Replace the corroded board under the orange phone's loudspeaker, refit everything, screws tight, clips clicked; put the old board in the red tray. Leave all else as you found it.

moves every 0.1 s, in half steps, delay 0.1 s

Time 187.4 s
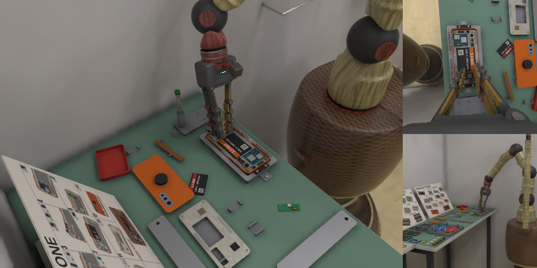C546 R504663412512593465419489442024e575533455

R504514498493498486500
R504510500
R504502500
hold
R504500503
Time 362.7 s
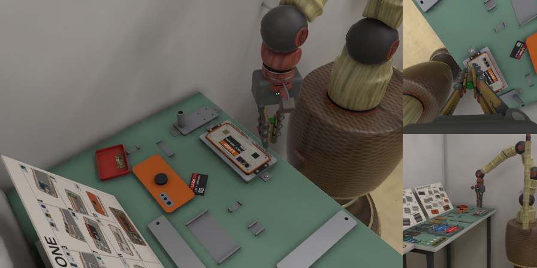C546 R530652393500600500403499477010e597528453

R499496503500394500500
R499498503500394500500
R499498503499392498500
R499496503499392498500
R499496503500392500500
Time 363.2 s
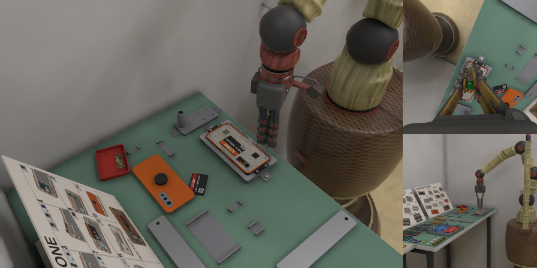C546 R530652393500600500467500406010e596528453

R499496503498392501500
R501498502500394500500
R501498502500394500500
R500498500500392500500
R501498502500400500500
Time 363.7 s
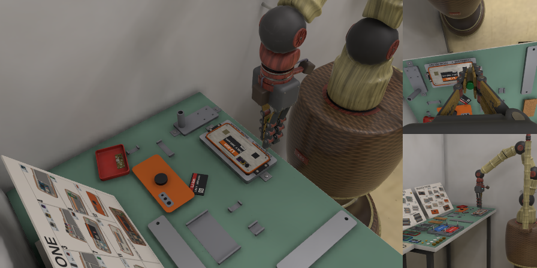C546 R530652393500600500561500421010e596529452

R502504504500436500500
R502510504500482500500
R500508504500524500500
R500502504498552501500
R500502504498566501500
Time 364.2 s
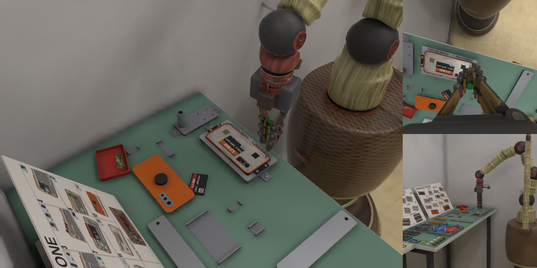C546 R530653393500600500579500439010e596529452

R500504504500570500500
R502504504500574500500
R502506504501578502500
R503506505501580502500
R503506505500582500500
